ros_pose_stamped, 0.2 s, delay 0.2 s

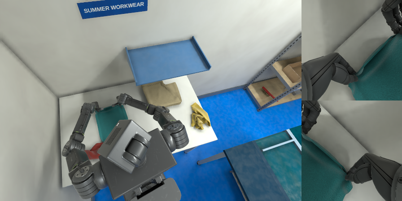R 576 -67 40, -14 8 -99, 99 -5 -15, 0, tips 14 31 106, 15 44 106, 3 41 106, -11 38 102, -24 40 92. L 602 107 41, -16 -3 -99, -96 25 15, 2, tips 11 -28 106, 14 -42 105, 3 -43 106, -11 -38 102, -23 -40 92. Base. Camera -27 23 1214, 39 -25 -88, -45 -89 6
right_pose: {position: {x: 0.5760, y: -0.0670, z: 0.0403}, orientation: {x: -0.725, y: -0.683, z: 0.025, w: 0.079}}
right_gripper: {position: 0.0000}
right_thumb: {thumb_x: 0.0144, thumb_y: 0.0308, thumb_z: 0.1058}
right_index: {index_x: 0.0150, index_y: 0.0436, index_z: 0.1057}
right_middle: {middle_x: 0.0029, middle_y: 0.0411, middle_z: 0.1056}
right_ring: {ring_x: -0.0108, ring_y: 0.0382, ring_z: 0.1021}
right_little: {little_x: -0.0236, little_y: 0.0398, little_z: 0.0919}
left_pose: {position: {x: 0.6019, y: 0.1070, z: 0.0410}, orientation: {x: 0.609, y: -0.789, z: -0.038, w: 0.073}}
left_gripper: {position: 0.0015}
left_thumb: {thumb_x: 0.0110, thumb_y: -0.0283, thumb_z: 0.1055}
left_index: {index_x: 0.0144, index_y: -0.0417, index_z: 0.1050}
left_middle: {middle_x: 0.0032, middle_y: -0.0431, middle_z: 0.1059}
left_ring: {ring_x: -0.0106, ring_y: -0.0385, ring_z: 0.1021}
left_little: {little_x: -0.0232, little_y: -0.0396, little_z: 0.0917}
base: {forward: 0.0000, left: 0.0000, turn_left: 0.000}

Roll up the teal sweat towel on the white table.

right_pose: {position: {x: 0.5581, y: -0.0640, z: 0.0439}, orientation: {x: -0.725, y: -0.688, z: -0.041, w: 0.006}}
right_thumb: {thumb_x: 0.0146, thumb_y: 0.0547, thumb_z: 0.0959}
right_index: {index_x: 0.0160, index_y: 0.0301, index_z: 0.1009}
right_middle: {middle_x: 0.0040, middle_y: 0.0362, middle_z: 0.1028}
right_ring: {ring_x: -0.0108, ring_y: 0.0381, ring_z: 0.1021}
right_little: {little_x: -0.0235, little_y: 0.0397, little_z: 0.0919}
left_pose: {position: {x: 0.5842, y: 0.1114, z: 0.0440}, orientation: {x: 0.609, y: -0.792, z: 0.039, w: 0.013}}
left_gripper: {position: 0.0000}
left_thumb: {thumb_x: 0.0152, thumb_y: -0.0516, thumb_z: 0.0968}
left_index: {index_x: 0.0161, index_y: -0.0305, index_z: 0.1011}
left_middle: {middle_x: 0.0038, middle_y: -0.0365, middle_z: 0.1027}
left_ring: {ring_x: -0.0104, ring_y: -0.0386, ring_z: 0.1026}
left_little: {little_x: -0.0226, little_y: -0.0398, little_z: 0.0916}
